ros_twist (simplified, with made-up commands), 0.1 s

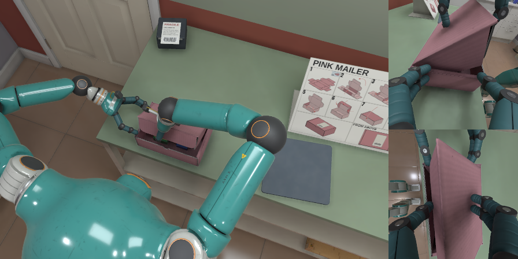R 426 41 133, 19 28 -94, 98 5 21, 70, tips 0 -46 146, 12 41 147, -12 41 147. L 431 146 84, 5 -86 -50, -99 -11 9, 90, tips 0 55 145, 12 -50 146, -12 -54 146. Base. Camera -34 -305 1232, 39 20 -90, 41 -91 -2

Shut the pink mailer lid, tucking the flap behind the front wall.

right_twist: {linear: {x: -0.018, y: 0.011, z: -0.069}, angular: {x: -0.61, y: -0.18, z: -0.14}}
right_gripper: {position: 0.056}
right_thumb: {thumb_x: 0.000, thumb_y: 0.000, thumb_z: 0.000}
right_index: {index_x: 0.000, index_y: -0.029, index_z: 0.000}
right_middle: {middle_x: 0.000, middle_y: -0.024, middle_z: -0.001}
left_twist: {linear: {x: 0.000, y: 0.000, z: 0.000}, angular: {x: 0.00, y: 0.00, z: 0.00}}
left_gripper: {position: 0.087}
left_thumb: {thumb_x: 0.000, thumb_y: 0.000, thumb_z: 0.000}
left_index: {index_x: 0.000, index_y: 0.000, index_z: 0.000}
left_middle: {middle_x: 0.000, middle_y: 0.000, middle_z: 0.000}
cmd_vel: {linear: {x: 0.000, y: 0.000}, angular: {z: 0.00}}
